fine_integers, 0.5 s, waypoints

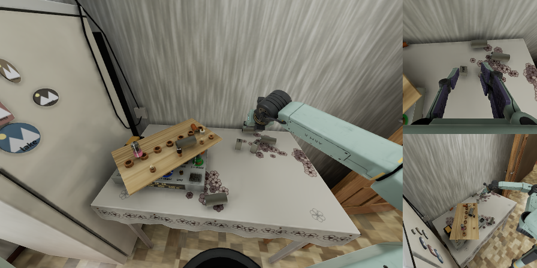R 806 -14 205, 66 12 -74, 18 -98 0, 46. Base. Head 20 38. Camera 237 30 564, 74 27 -62, 34 -94 0
80601,-1437,20543,-28616,-2630,-10954,4600,0,0,0,3502,6628

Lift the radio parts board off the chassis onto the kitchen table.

74140,8386,23888,-26679,-10326,-7349,4600,2,7,2,3510,6628
